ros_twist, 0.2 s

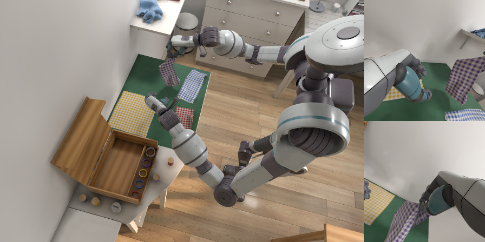R 699 -222 289, 36 3 -93, 93 4 36, 0, tips 22 48 154, 30 65 155, 6 61 155. L 695 -21 149, 0 -78 -62, -100 1 0, 46, tips 21 -25 153, 30 -91 155, 6 -91 154. Base. Camera 440 741 1328, 7 -49 -87, -95 -29 9

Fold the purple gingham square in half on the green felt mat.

right_twist: {linear: {x: 0.001, y: 0.009, z: 0.092}, angular: {x: -0.02, y: -0.03, z: 0.02}}
right_gripper: {position: 0.000}
right_thumb: {thumb_x: 0.000, thumb_y: 0.000, thumb_z: 0.000}
right_index: {index_x: 0.000, index_y: 0.000, index_z: 0.000}
right_middle: {middle_x: 0.000, middle_y: 0.000, middle_z: 0.000}
left_twist: {linear: {x: -0.006, y: 0.012, z: 0.010}, angular: {x: -0.30, y: 0.00, z: 0.00}}
left_gripper: {position: 0.046}
left_thumb: {thumb_x: 0.000, thumb_y: 0.000, thumb_z: 0.000}
left_index: {index_x: 0.000, index_y: 0.000, index_z: 0.000}
left_middle: {middle_x: 0.000, middle_y: 0.000, middle_z: 0.000}
cmd_vel: {linear: {x: 0.000, y: 0.000}, angular: {z: 0.00}}
